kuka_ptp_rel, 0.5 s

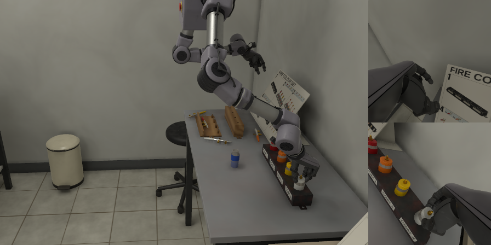R joints -19 47 79 82 -35 -50, 324 -537 90, 0 1 -100, 94 34 0, 23, tips 16 29 124, 22 67 126, 5 66 125, -12 43 56, -28 41 51. L joints -23 1 124 -14 -58 63, 389 302 253, 36 -30 -88, -64 -76 0, 28, tips 15 -17 125, 23 -76 126, 5 -43 74, -11 -40 66, -27 -38 59. Torso joints 718. Base. Camera -201 -1620 826, 8 91 -42, 100 -8 1

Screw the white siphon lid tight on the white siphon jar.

R: PTP_REL {A1 -4.29, A2 -10.69, A3 4.85, A4 -62.47, A5 5.29, A6 77.78}
R: GRIP(8.3)
R: SET_thumb({thumb_x -1.7, thumb_y 0.7, thumb_z -0.7})
L: PTP_REL {A1 0.03, A2 0.05, A3 -0.04, A4 0.01, A5 0.01, A6 0.03}
L: GRIP(27.8)
